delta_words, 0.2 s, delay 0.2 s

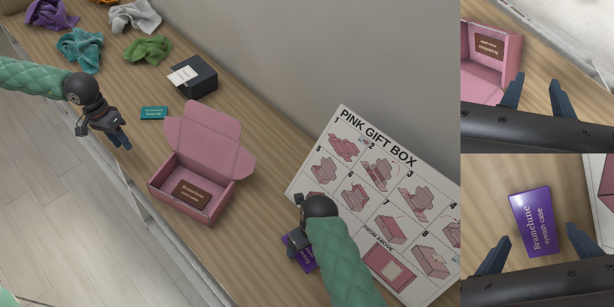R 206 995 384, 0 100 0, 85 0 52, 87. L -325 890 660, 32 93 -19, -80 37 47, 40. Base. Camera 1037, 0 82 58, 100 0 0

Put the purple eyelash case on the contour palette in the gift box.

R left 3 down 28 away 3 tipaway 0 L away 1 B500500500
